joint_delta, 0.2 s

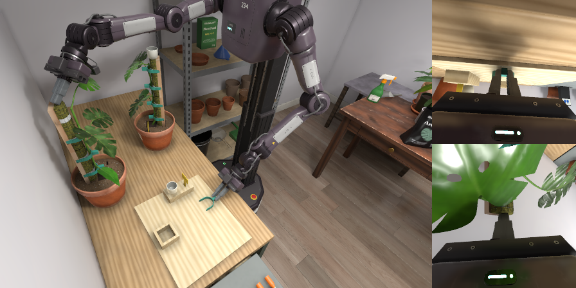R joints 75 -14 0 18 -24 -43 -2, 820 63 1263, 62 49 -62, -63 78 0, 0. L joints -24 27 -16 79 11 -5 32, 398 334 808, 77 5 -64, -6 100 0, 11. Torso joints 939. Base. Camera 780 789 1665, -45 -58 -68, -83 55 8

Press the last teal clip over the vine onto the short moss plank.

R527496517431532518462501 L456519514569505471503489
